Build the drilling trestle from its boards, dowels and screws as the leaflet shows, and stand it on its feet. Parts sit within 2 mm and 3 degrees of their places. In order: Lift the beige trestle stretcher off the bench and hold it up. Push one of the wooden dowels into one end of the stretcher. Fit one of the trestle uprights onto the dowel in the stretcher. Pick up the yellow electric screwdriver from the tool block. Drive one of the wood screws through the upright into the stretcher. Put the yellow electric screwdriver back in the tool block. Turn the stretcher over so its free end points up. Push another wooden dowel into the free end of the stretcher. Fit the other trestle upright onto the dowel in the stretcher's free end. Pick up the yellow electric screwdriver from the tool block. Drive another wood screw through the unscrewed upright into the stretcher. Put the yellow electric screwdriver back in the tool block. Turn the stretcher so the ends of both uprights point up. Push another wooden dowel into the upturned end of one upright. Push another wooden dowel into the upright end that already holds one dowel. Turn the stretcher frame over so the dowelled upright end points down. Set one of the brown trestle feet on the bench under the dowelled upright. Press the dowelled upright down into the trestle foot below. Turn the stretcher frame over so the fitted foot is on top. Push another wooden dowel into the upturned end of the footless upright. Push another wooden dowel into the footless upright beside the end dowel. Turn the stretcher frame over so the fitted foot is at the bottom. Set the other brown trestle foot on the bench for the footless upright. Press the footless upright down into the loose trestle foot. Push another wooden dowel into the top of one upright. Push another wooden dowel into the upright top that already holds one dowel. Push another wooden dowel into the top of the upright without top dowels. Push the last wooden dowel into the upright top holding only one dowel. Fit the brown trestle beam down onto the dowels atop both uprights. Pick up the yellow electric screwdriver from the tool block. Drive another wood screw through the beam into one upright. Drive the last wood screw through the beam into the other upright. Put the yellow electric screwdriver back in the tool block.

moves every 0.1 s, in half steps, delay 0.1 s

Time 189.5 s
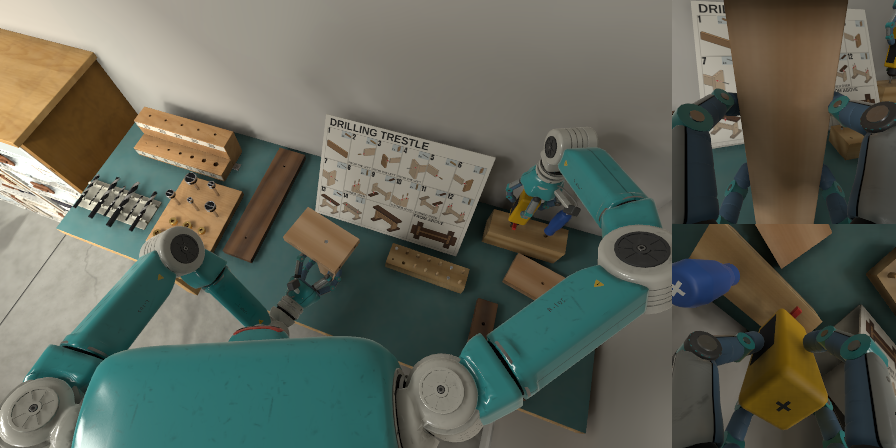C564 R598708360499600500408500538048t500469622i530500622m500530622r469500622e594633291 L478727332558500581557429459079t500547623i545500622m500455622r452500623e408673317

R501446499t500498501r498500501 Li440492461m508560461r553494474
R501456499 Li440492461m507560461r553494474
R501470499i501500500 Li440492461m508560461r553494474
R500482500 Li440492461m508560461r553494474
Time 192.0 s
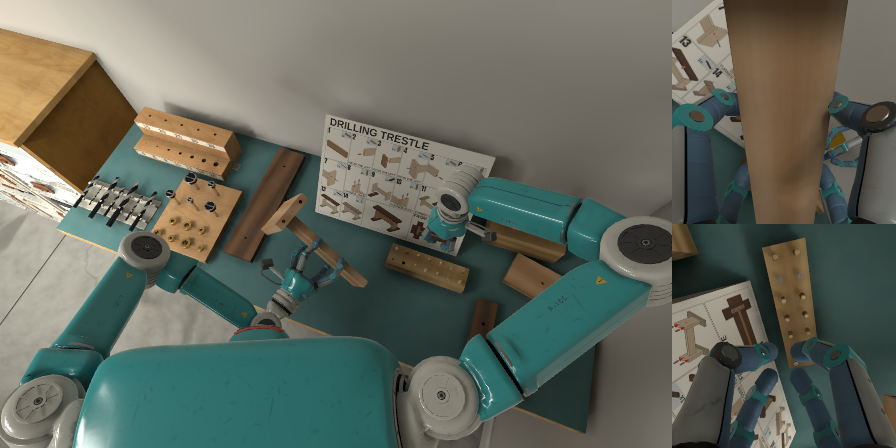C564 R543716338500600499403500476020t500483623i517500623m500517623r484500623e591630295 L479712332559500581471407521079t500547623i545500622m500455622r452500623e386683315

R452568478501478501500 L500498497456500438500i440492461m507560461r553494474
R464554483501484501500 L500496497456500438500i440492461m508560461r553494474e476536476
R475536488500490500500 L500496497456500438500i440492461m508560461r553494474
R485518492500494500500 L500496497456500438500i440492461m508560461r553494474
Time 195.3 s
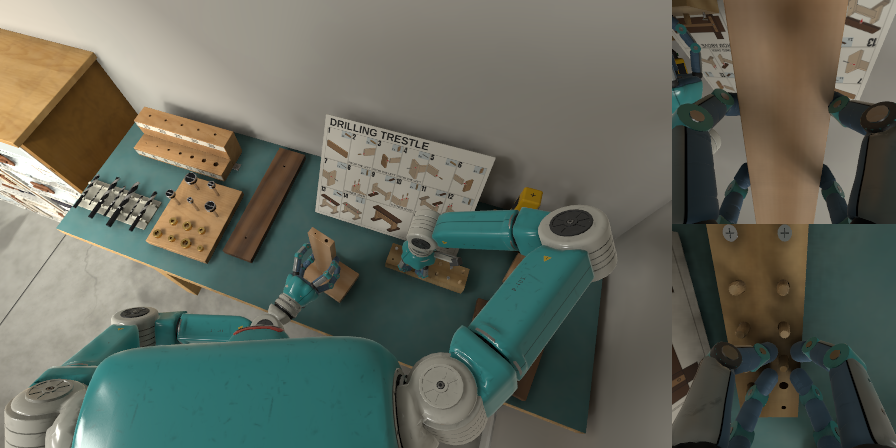C564 R535745335500600500408500462020t500483623i517500623m500517623r484500623e583646306 L478720331559500581442570541079t500547623i545500622m500455622r452500623e375713287

Li440492461m507560461r553494474
Li440492461m507560461r553494474
Rt500505500i495500500m500495500r504500500 Li440492461m507560461r553494474
Li440492461m507560461r553494474
Ri494500500m500495500r505500500 Li440492461m507560461r553494474
Rt500505500i494500500m500495500r505500500 Li440492461m507560461r553494474
Rt500505500i494500500m500495500r505500500 Li440492461m507560461r553494474
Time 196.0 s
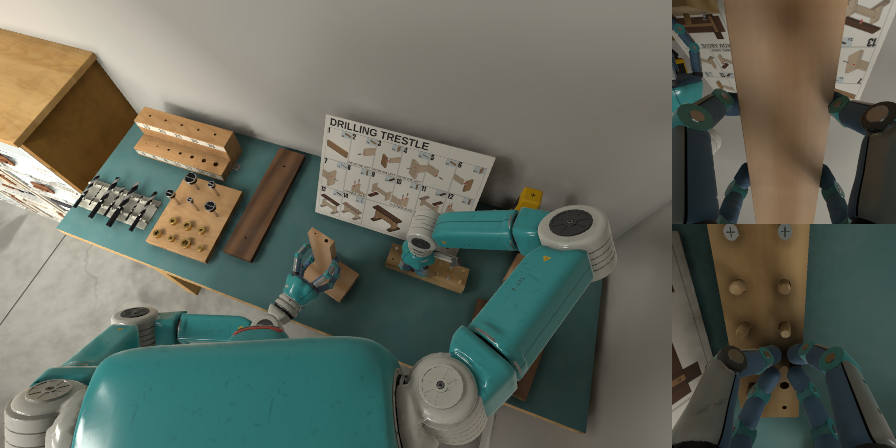C564 R534745335500600500408500462011t500488623i513500623m500513623r487500623e583646306 L478720331559500581442570541079t500547623i545500622m500455622r452500623e375713287

Ri494500500m500495500r505500500 Li440492461m507560461r553494474
Rt500503500i494500500m500494500r505500500 Li440492461m507560461r553494474
Rt500504498i493500496m500493496r506500497 Li440492461m507560461r553494474
Rt500512492i481500487m500482487r518500488 Li440492461m507560461r553494474
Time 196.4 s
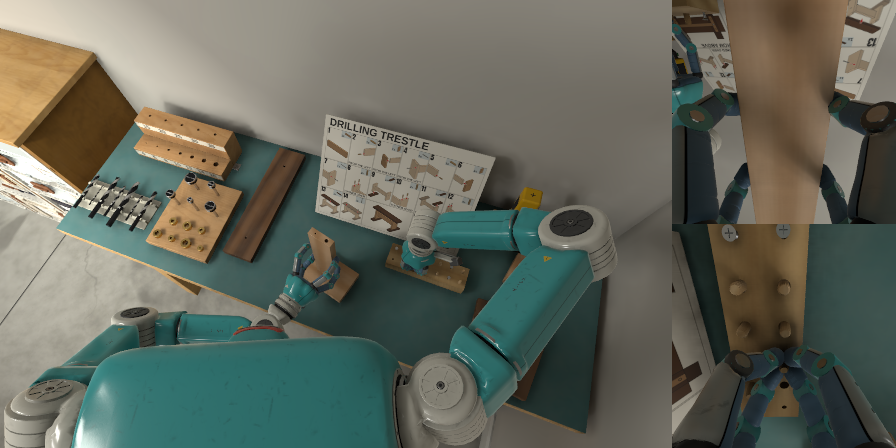C564 R535745335500600500408500462005t500491624i509500625m500509625r490500624e584646306 L478720331559500581442570542079t500547623i545500622m500455622r452500623e375713287

Rt500520485i472500476m500472477r527500478 Li440492461m507560461r553494474
Rt500521484i470500474m500470475r529500475 Li440492461m507560461r553494474
Rt500520486i471500476m500471477r529500477 Li440492461m507560461r553494474
R499494499i472500477 Li440492461m507560461r553494474
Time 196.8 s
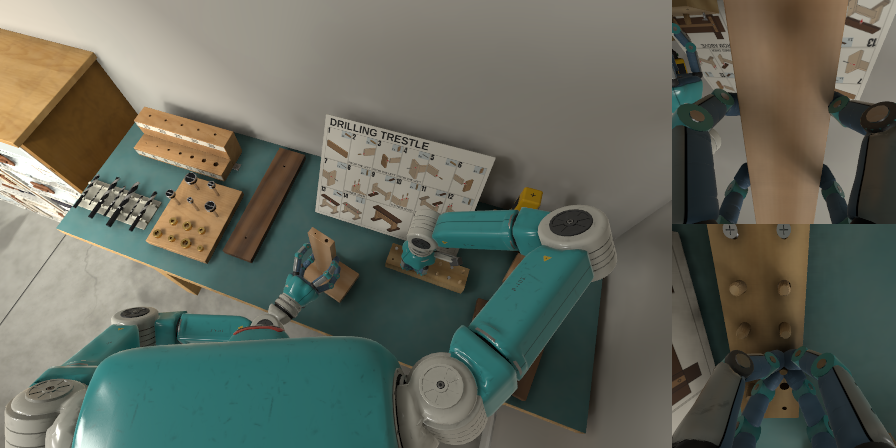C564 R535745335500600499408500462001t500493622i506500622m500508623r491500622e583647306 L478720331559500581442570541079t500547623i545500622m500455622r452500623e375713287

R499488499r529500477 Li440492461m507560461r553494474
R499478499 Li440492461m507560461r553494474
R499468499 Li440492461m507560461r553494474
R499456499e508470491 Li440492461m507560461r553494474
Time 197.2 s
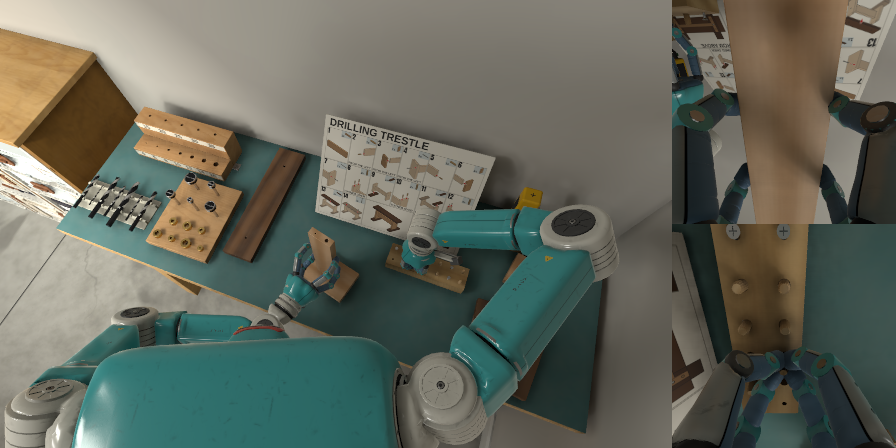C564 R534742335500600500408500462001t500493622i506500623m500508623r491500623e584644305 L478720331559500581442570541079t500547623i545500622m500455622r452500623e375713287

R501444499e508462488 Li440492461m507560461r553494474
R496442499500494500500 Li440492461m507560461r553494474
R486450495500484500500 Li440492461m507560461r553494474
R476458497500476500500 Li440492461m507560461r553494474
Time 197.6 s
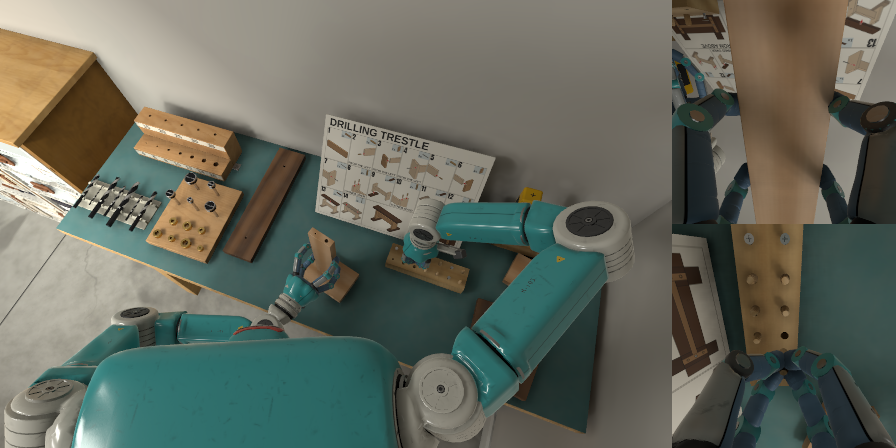C564 R534731335500600500409500459001t500493622i506500622m500508623r491500623e585637303 L478720331559500581442570542079t500547623i545500622m500455622r452500623e375713287

R473462497500474500500 Li440492461m507560461r553494474
R471454496500472500500 Li440492461m507560461r553494474
R467438494500466500500 Li440492461m507560461r553494474
R464426495500464500500 Li440492461m507560461r553494474
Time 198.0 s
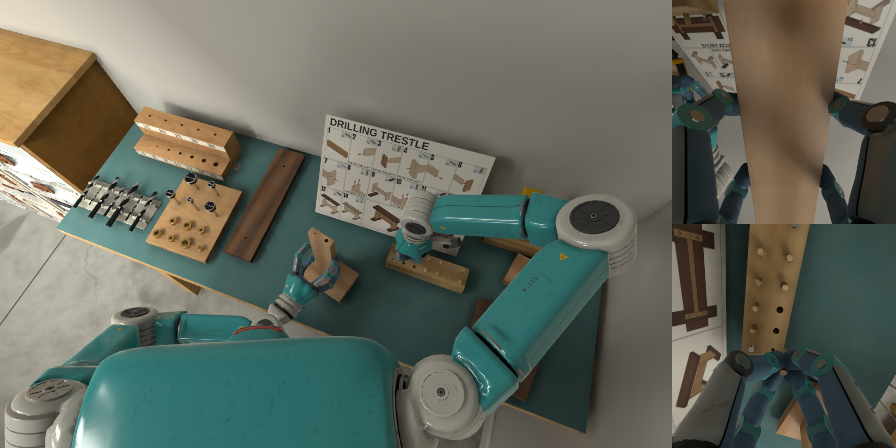C564 R528722334500600500420500440001t500493622i506500622m500508623r491500623e583633304 L478720332559500581442570541079t500547623i545500622m500455622r452500623e375713287

R463422493500464500500 Li440492461m507560461r553494474
R463422496500464500500e487460502 Li440492461m507560461r553494474
R464424495500464500500e483460504 Li440492461m507560461r553494474
R464424495500464500500e480462504 Li440492461m507560461r553494474
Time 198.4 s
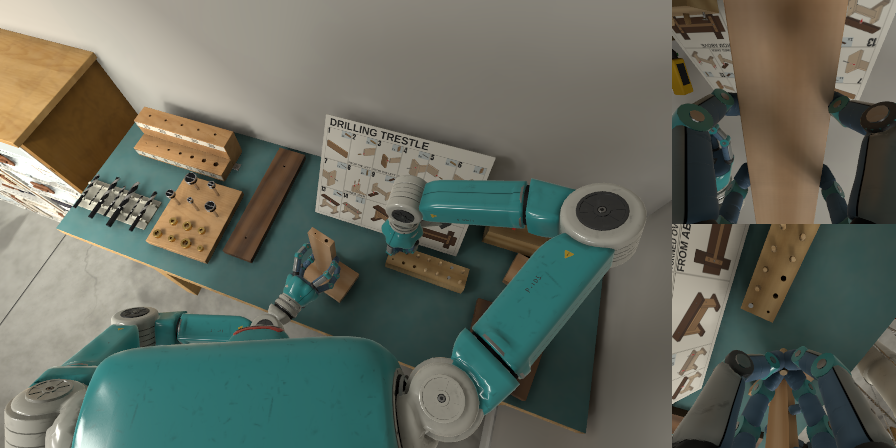C564 R520707334500600500437500423001t500493622i506500622m500508623r491500623e581626305 L478720331559500581442570541079t500547623i545500622m500455622r452500623e375713287

R462424495499464501500 Li440492461m507560461r553494474
R459428495499464501500 Li440492461m507560461r553494474
R453436495500464500500 L501496499i440492461m507560461r553494474
R443444494500464500500 Li440492461m507560461r553494474
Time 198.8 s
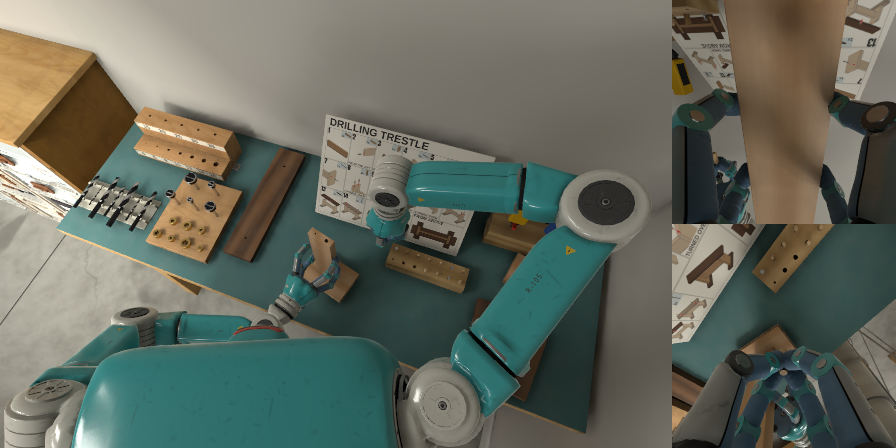C564 R511689333500600500464500407001t500493622i506500622m500508623r491500623e575618307 L478720331559500581442570541079t500547623i545500622m500455622r452500623e375713287

R434454492500464500500 Li440492461m507560461r553494474
R432462492500466500500 Li440492461m507560461r553494474
R432466492500468500500i472500478m499471477r529500476 Li440492461m507560461r553494474
R432470492501468501500m499471477 Li440492461m507560461r553494474
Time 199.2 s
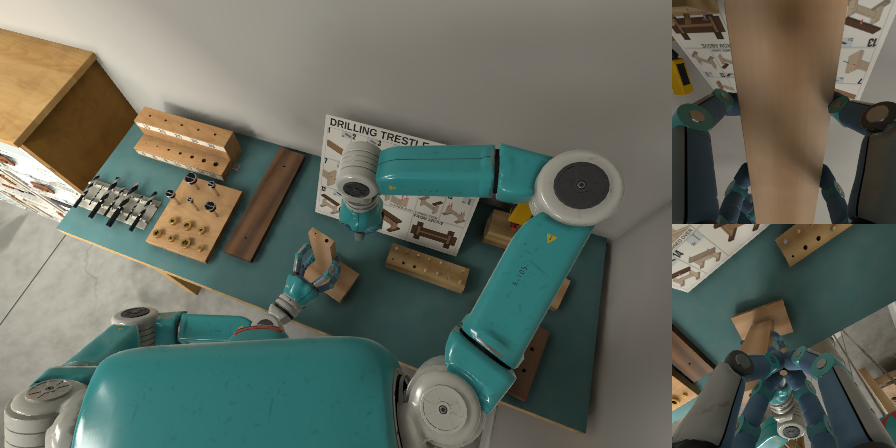C564 R496680332500600500490500401001t500493622i506500623m500508623r491500623e564614313 L479720331559500581442570541079t500547623i545500622m500455622r452500623e375713287

R433474490501468501500m499471477 Li440492461m507560461r553494474
R443484491500472500500m499471476e447490520 Li440492461m507560461r553494474
R457496494500480500500m499471476 Li440492461m507560461r553494474
R474506496500488500500m499471477 Li440492461m507560461r553494474
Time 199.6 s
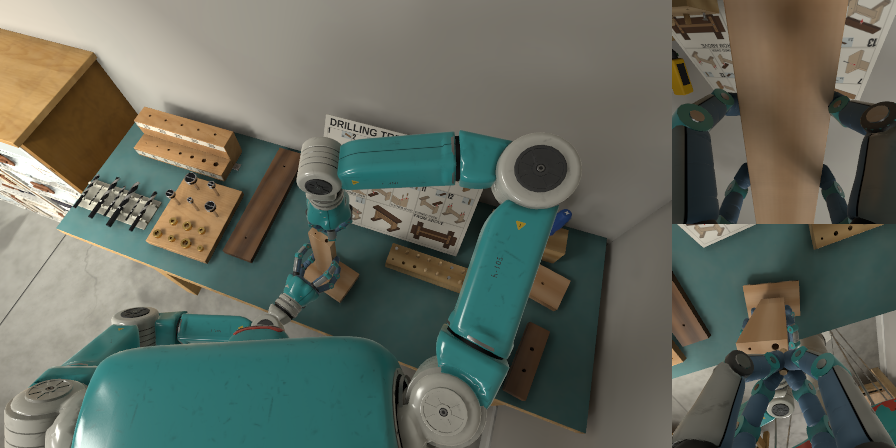C564 R483676330500600500512500401001t500493622i506500623m500508623r492500622e553612318 L479720331559500581442570541079t500547623i545500622m500455622r452500623e375713287

R490510496m499471477 Li440492461m507560461r553494474
R499508499m499471477 Li440492461m507560461r553494474
Rt499519487m499471477 Li440492461m507560461r553494474
R500500497501500501500m499471477 Li440492461m507560461r553494474
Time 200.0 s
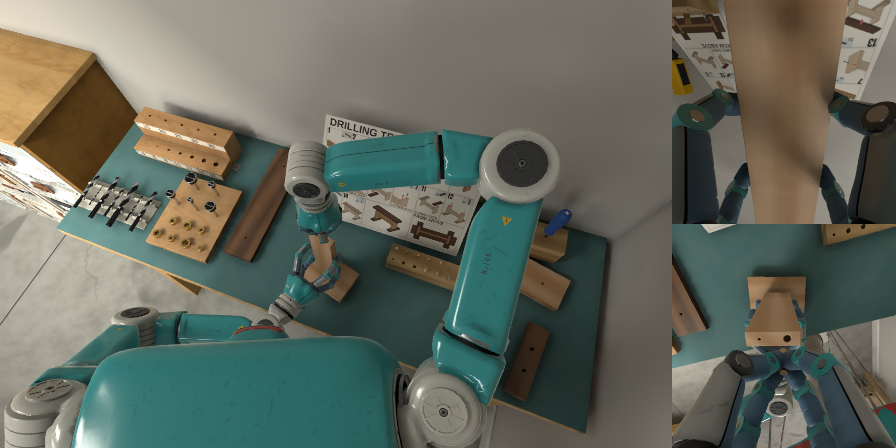C564 R481678330500600500516500401001t500493622i506500623m500508623r492500622e551613319 L479720331559500581442570541079t500547623i545500622m500455622r452500623e375713287

R500498497t499519487m498471477 Li440492461m507560461r553494474
Rt499519487m498471477 Li440492461m507560461r553494474
Rt499519487m498471477 L499498499i440492461m507560461r553494474
Rt499519487m498471477 L499502499i440492461m507560461r553494474
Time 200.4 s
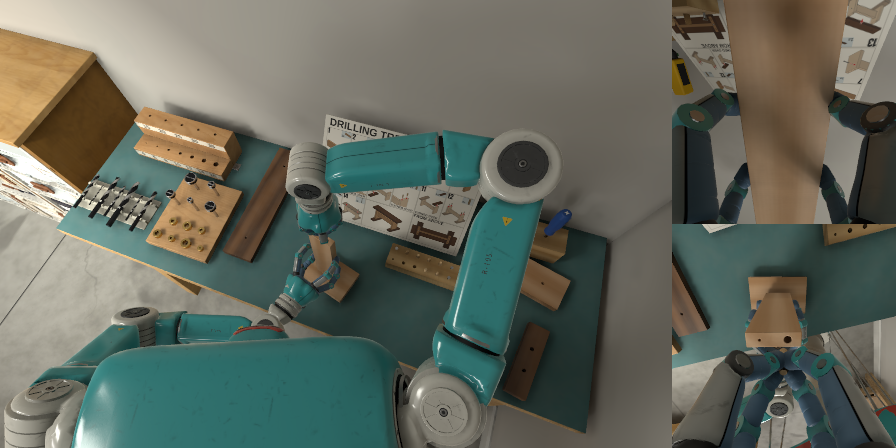C564 R481679330499600501516501401001t500493622i506500623m500508623r492500622e552613319 L479720331559500581442570541079t500547623i545500622m500455622r452500623e375713287

Rt499519487m498471477 L500506497i440492461m507560461r553494474
Rt499519487m498471477 L503508497i440492461m507560461r553494474
Rt499519487m498471477 L501508499i440492461m507560461r553494474
Rt499519487m498471477 L500496497i440492462m507560462r553494474
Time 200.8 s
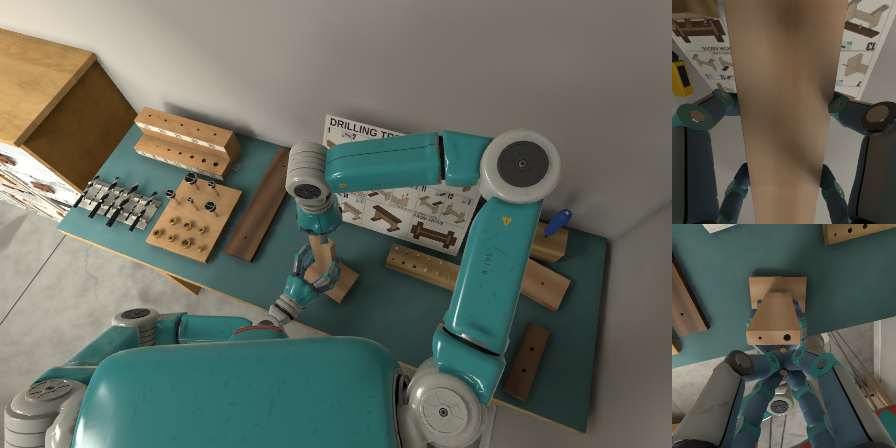C564 R481678330499600501516501401001t500493622i506500623m500508623r492500622e552613319 L479722331559500581443571542079t500547623i545500622m500455622r452500623e375714286

Rt499519487m498471477 Li440492462m507560462r553494474
Rm498471476 Li440492461m507560461r553494474
Ri473500478m498471476 Li440492461m507560461r553494474
Rm498471476 Li440492461m507560461r553494474
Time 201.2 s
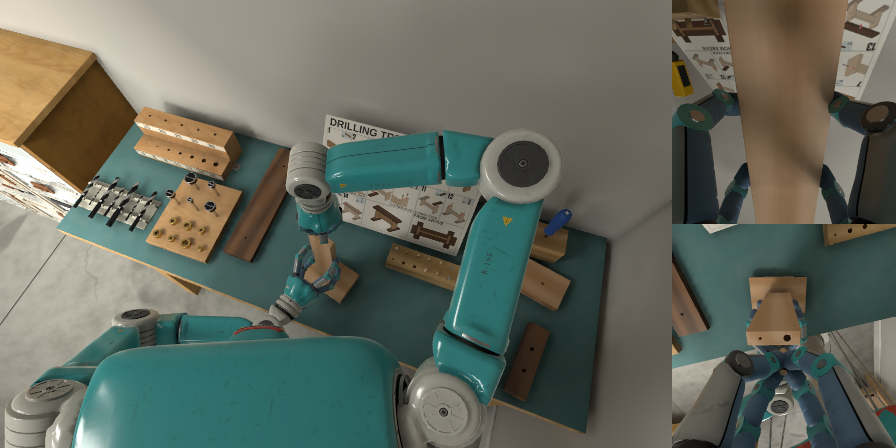C564 R481678330499600501516501401001t500493622i506500623m500508623r492500622e552613319 L478722331559500581442571541079t500548623i545500622m500455622r452500623e375714286

Rt499519486m498471476 Li440492461m507560461r553494474
Rt499519486m498471476 Li440492462m507560462r553494474
R500500497t499519486m498471476r530500475 L500496500i440492462m507560462r553494474
R500504497m498471476 Li440492461m507560461r553494474
R503508497t499519487m498471476 Li440492461m507560461r553494474
R503508497t499519487m498471476 Li440492461m507560461r553494474
